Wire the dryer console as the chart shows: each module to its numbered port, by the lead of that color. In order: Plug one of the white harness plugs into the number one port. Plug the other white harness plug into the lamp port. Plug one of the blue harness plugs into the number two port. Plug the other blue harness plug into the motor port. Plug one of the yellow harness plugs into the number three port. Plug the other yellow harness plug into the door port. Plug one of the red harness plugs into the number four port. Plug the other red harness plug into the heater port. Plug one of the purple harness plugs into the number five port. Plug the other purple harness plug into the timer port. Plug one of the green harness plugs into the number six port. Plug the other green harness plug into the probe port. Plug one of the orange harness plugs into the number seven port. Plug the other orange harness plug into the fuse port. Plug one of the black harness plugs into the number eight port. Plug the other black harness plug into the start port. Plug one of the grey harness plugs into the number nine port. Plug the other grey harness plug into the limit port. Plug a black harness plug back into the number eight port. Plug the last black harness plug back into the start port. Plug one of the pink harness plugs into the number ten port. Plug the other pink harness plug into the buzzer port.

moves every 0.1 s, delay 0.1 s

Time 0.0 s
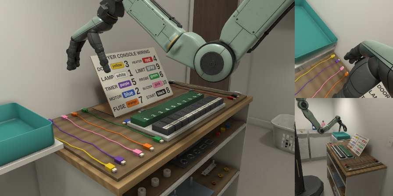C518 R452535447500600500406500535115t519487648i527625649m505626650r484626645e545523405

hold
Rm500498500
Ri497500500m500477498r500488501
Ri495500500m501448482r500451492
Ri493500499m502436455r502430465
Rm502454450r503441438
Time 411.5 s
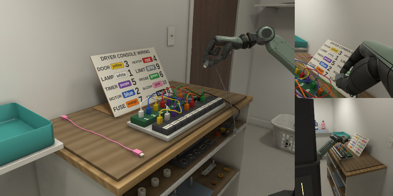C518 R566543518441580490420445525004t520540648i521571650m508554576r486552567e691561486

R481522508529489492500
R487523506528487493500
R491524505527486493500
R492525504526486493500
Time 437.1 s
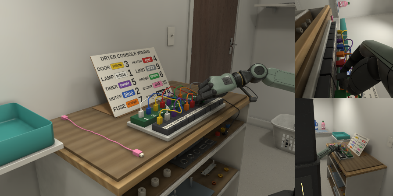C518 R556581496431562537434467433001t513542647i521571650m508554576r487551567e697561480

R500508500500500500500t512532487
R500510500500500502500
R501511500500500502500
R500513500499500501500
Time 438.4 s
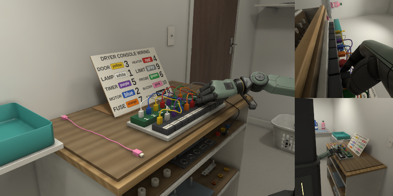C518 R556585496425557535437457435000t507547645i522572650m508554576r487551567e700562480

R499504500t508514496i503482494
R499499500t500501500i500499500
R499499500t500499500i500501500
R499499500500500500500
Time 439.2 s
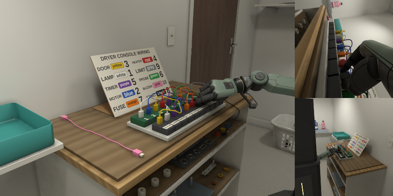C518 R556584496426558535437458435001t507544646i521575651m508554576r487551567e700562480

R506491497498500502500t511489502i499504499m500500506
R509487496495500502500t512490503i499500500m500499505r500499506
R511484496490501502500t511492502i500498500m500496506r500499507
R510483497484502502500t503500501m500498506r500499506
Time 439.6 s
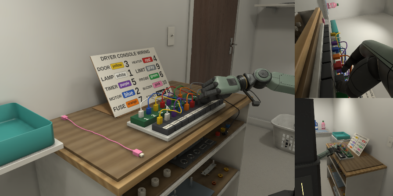C518 R559580495425558532438453438014t520533648i520579650m508553582r487549574e703562479

R508482498478502502500t498503500m500499505
R508482500473503501500
R508483500470503501500m499501502r500500501
R507483500469502501500
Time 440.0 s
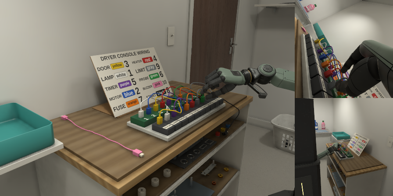C518 R563572493425564512437433461011t519535649i521578650m509551588r487548579e706562478

R507483500469501500500m500501502
R507484500469501499500
R507484500469501499500
R507485500470500500500
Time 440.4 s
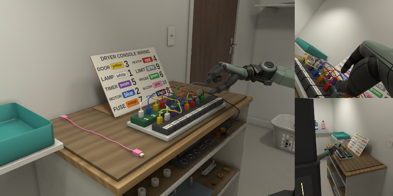C518 R566565492425564482436423498011t519535649i521578650m508552590r487548580e708562477

R507487500470499499500
R508491500470499498500
R509496499470499497500
R511501499470499496500
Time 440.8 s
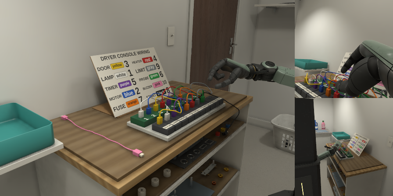C518 R570559491427550454434432532011t519535649i521578650m508552590r487548580e709562477

R512505499470498495500
R513509499470498494500
R513512498470498494500
R513512497470498494500
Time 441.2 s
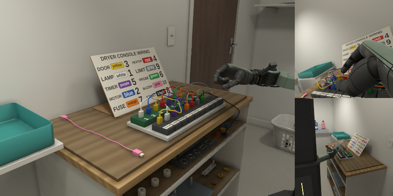C518 R576561489432530433428459556011t519535649i521578650m508552590r487548580e713561475

R513512497470498493500
R514511497470498493500
R513511497470498493500
R513512496470498493500
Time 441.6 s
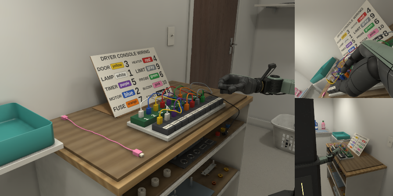C518 R582565488435502424424496564011t519535649i521578650m508552590r487548580e717561472

R513512496470498494500
R514512496470498494500
R514512495470497493500
R514511494471497493500
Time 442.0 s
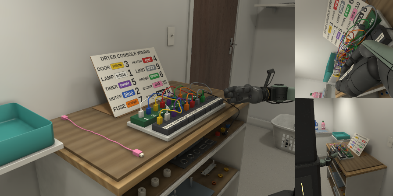C518 R588569486437473428423533555011t519535649i521578650m508552590r487548580e721560470

R514512494471497494500
R514511495470497494500
R514511495470497494500
R513511496470497494500
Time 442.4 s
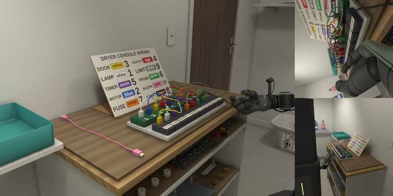C518 R594573484436449443426560530011t519535649i521578650m508552590r487548580e726559467

R511513499470497493500
R510513501471497493500
R509513503471498494500
R509514504470498495500
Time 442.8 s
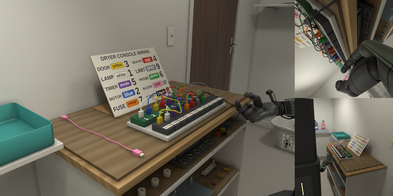C518 R599577485431435468432574495011t519535649i521578650m508552590r487548580e730558466

R509514504470498495500
R509513505470498495500
R508513505470498495500
R508513505470498495500
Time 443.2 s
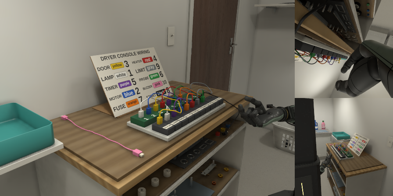C518 R603583489427432498439568459011t519535649i521578650m508552590r487548580e732558465

R509512505470498496500
R509512506470499497500
R508512506470499497500
R508512506469498498500
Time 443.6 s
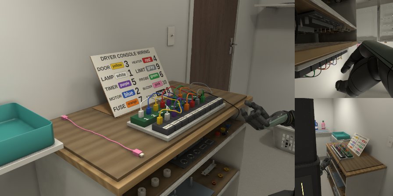C518 R606589492422443526444545431011t519535649i521578650m508552590r487548580e733557465

R509512506469498498500
R509511507470499499500
R509511507469499500500
R508511507469499500500
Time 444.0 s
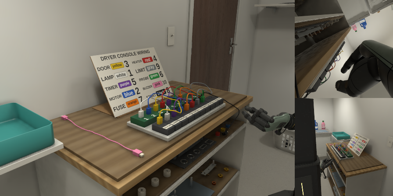C518 R610595496420462547446509416011t519535649i521578650m508552590r487548580e734557464

R508512508470499500500
R508512508470499501500
R506513509473500501500
R504513510478501501500
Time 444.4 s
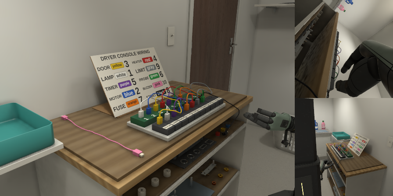C518 R614602500419487557448470420011t519535649i521578650m508552590r487548580e734557464

R502508506487501501500
R501503502
hold
hold
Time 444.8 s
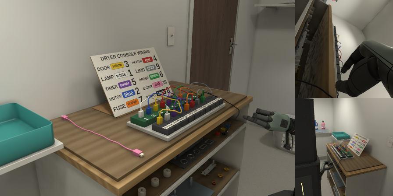C518 R614605502420496559448457427011t519535649i521578650m508552590r487548580e733557464

R498510506496501499500
R496520511492502497500
R494521513493503496500
R494520511496502496500
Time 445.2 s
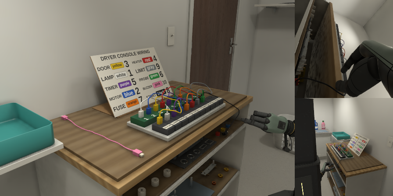C518 R613611506421502561445453431011t519535649i521578650m508552590r487548580e730558465

R495514508498501497500
R497509505499501498500
hold
R500501500
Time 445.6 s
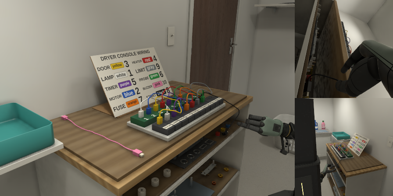C518 R611617509422507562442453433011t519535649i521578650m508552590r487548580e725559467

hold
hold
R496501502t500499500i499501500
R491501505t500497500i499503500
R487502507
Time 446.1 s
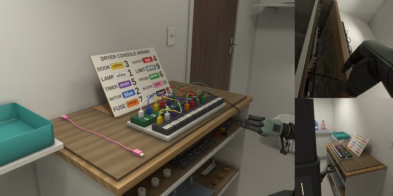C518 R611617509422507562442453433011t519535649i521578650m508552590r487548580e724559468

R485502508
R486502508i500501500
R489501508
R493501506
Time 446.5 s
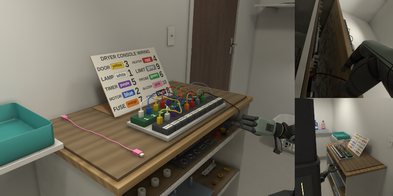C518 R605618512422507562442453433015t519532649i520580650m508552590r487548580e718561471

R495500504
hold
hold
hold
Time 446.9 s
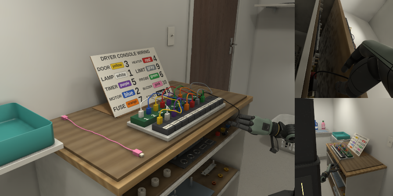C518 R602618514422507562442453433015t519532649i520580650m508552590r487548580e716561472

Rt500504500i500496500
Rt501505500i501494500
Rt501505500i501494500
Rt500504500i501494500
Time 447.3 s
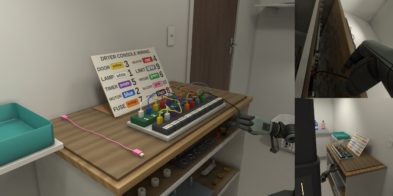C518 R603618514422507562442453433009t520536649i521576650m508552590r487548580e716561472

Rt500504500i501494500
Rt500504500i501494500
Rt500504500i501494500
Rt499504500i500494500
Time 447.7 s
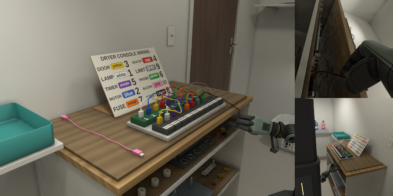C518 R603618514422507562442453433001t520541649i522569651m508552590r487548580e716561472

Rt499504500i500494500
Rt500505500i501494499
Rt500505500i501494499
Rt500506500
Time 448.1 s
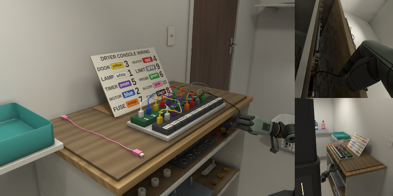C518 R603618514422507562442453433000t519544649i522564651m508552590r487548580e716561472

Rt500507499i501494498
Rt500507498
Rt501513496i502488496m500500497r500500497
Rt502519494i503483494m500499496r500500496
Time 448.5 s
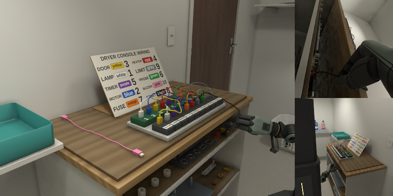C518 R603618514422507562442453433000t520545650i523562650m508552590r487548580e716561472

Rt502520493i503482493
Rt501519493m500500496r500500496
Rm500500496
Rt499522492i499481492m500500496r500500497
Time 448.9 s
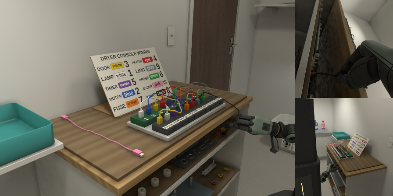C518 R603618514422507562442453433000t522547649i528559650m508552585r487548574e716561472

R502500499t501533486i501471485m500500496r500501497
R505500497t503537483i503467482m500500496r500501497
R509500495i506466481m500500496r500501497
R511499494t505536483m500501497r500501497
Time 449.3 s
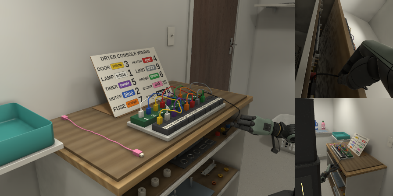C518 R604618513422507562442453433000t519548649i523560650m508552579r487549571e717561471

R511499493m500501498
R511499493m500501498r500501498
R512499494m500501499r500502499
R512499494m500501499
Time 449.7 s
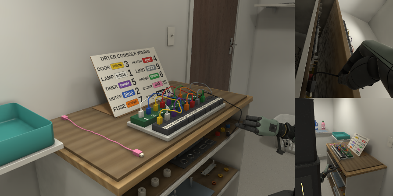C518 R609618510422507562442453433000t518549649i523561650m508553576r487551568e722560469

R512499493
R511499493
R509500495
R506499497
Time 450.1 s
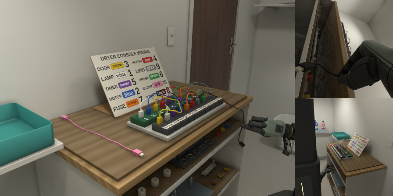C518 R614617508422507562442453433000t518549649i523561650m508554576r487552567e726559466

hold
R501500499
hold
hold
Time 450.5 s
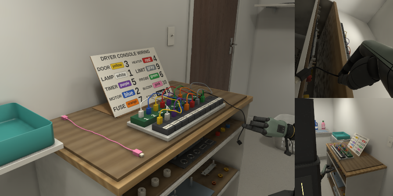C518 R615617507422507562442453433000t518549649i523561650m508554576r487552567e727559465

hold
hold
hold
hold
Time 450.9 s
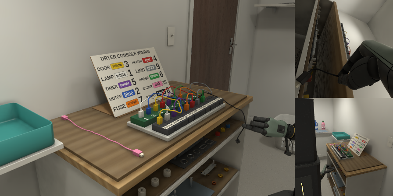C518 R615617507422507562442453433000t518549649i523561650m508554576r487552567e727559465

hold
hold
hold
hold
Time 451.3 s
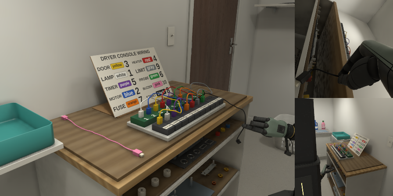C518 R615617507422507562442453433000t518549649i523561650m508554576r487552567e727559465

hold
hold
hold
hold
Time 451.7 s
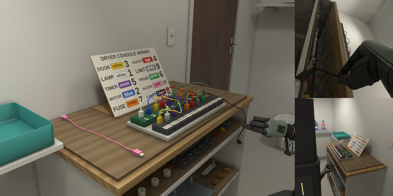C518 R615617507422507562442453433000t518549649i523561650m508554576r487552567e727559465

hold
hold
hold
hold
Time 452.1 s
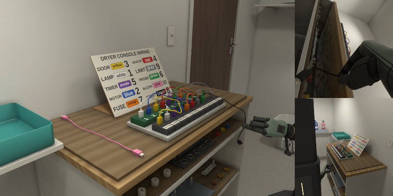C518 R615617507422507562442453433000t518549649i523561650m508554576r487552567e727559465

hold
hold
hold
hold
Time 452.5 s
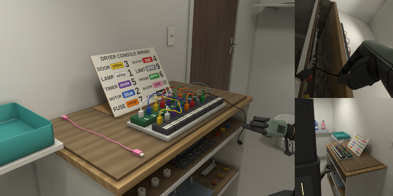C518 R615617507422507562442453433000t518549649i523561650m508554576r487552567e727559465

hold
hold
hold
hold
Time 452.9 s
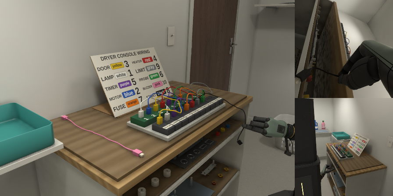C518 R615617507422507562442453433000t518549649i523561650m508554576r487552567e727559465

hold
hold
R498501502
R497502504
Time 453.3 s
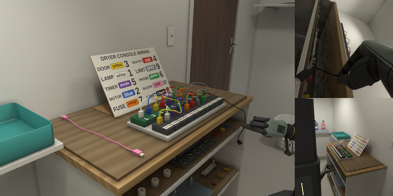C518 R615617507422507562442453433000t518549649i523561650m508554576r487552567e727559465

R495503506
R493504508
R492504509
R493504509
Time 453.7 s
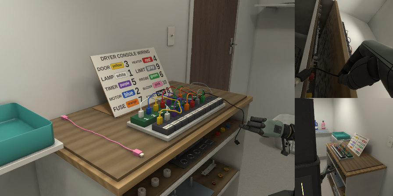C518 R613619510422507562442453433000t518549649i523561650m508554576r487552567e724559467

R494503507
R496503505
hold
hold
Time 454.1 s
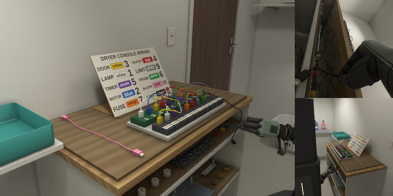C518 R610620513422507562442453433000t518549649i523561650m508554576r487552567e719560469

hold
hold
Rt504527488i505474487m500499502r500499502
R499500500t502505496i501496497m500499507r500497507
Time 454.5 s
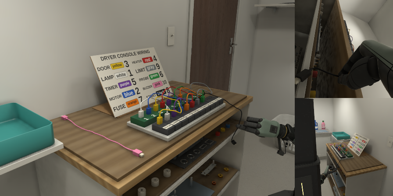C518 R611620513422507562442453433000t518549649i523561650m508554576r487552567e719560469

Rt501486500i498516501m500497510r500499508
Rt501482501i497520501m500499510r500497509
Rt502482501i497522500m499500507r500499506
Rt500492500i498510499m500500503
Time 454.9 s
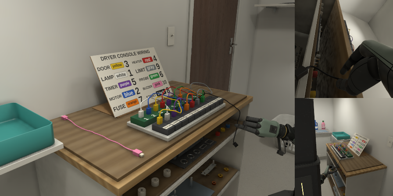C518 R610620513422507562442453433010t519535649i521577651m508551587r487549577e719560469

Rt500499500i500502500m500501502
hold
Rt500501500i500498500
hold
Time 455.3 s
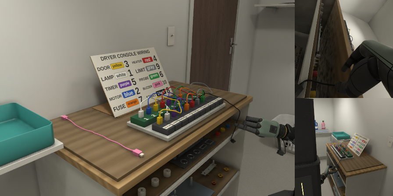C518 R610620513422507562442453433017t520531649i520582650m508552590r487549579e719560469

hold
hold
hold
hold
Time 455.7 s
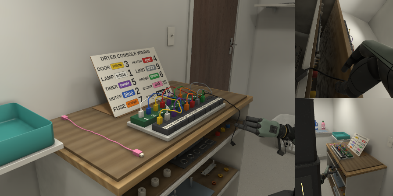C518 R610620513422507562442453433016t520531649i520581650m508553590r487549579e719560469

R502500498
R505500495
R509500491500501500500
R511499488
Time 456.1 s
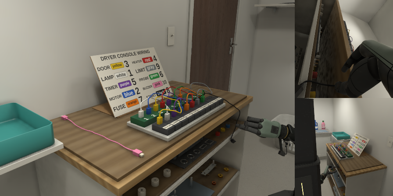C518 R612620511422507563442453433016t520531649i520581650m508553590r487549579e720560468

R513500487
R513500487
R510500489
R507500492
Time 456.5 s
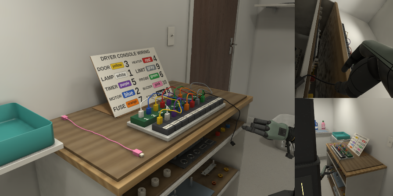C518 R617620505423507563441453434016t520531649i520581650m508553590r487549579e726559466

R504500496500499500500
R502500499
hold
hold
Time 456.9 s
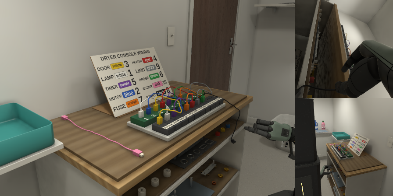C518 R619620504422507563442453433016t520531649i520581650m508553590r487549579e728558466

hold
hold
hold
hold
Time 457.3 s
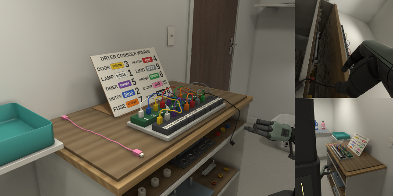C518 R619620504422507563442453433016t520531649i520581650m508553590r487549579e728558466

hold
hold
hold
hold
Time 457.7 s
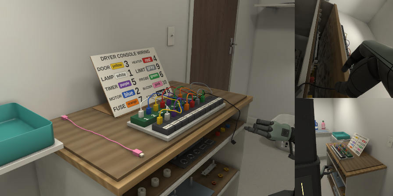C518 R619620504422507563442453433016t520531649i520581650m508553590r487549579e728558466

hold
hold
hold
hold
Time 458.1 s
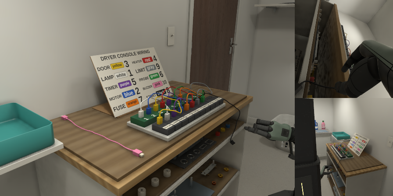C518 R619620504422507563442453433016t520531649i520581650m508553590r487549579e728558466

hold
hold
hold
hold
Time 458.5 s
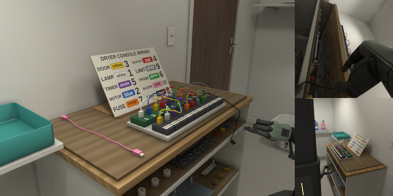C518 R619620504422507563442453433016t520531649i520581650m508553590r487549579e728558466

hold
hold
hold
hold
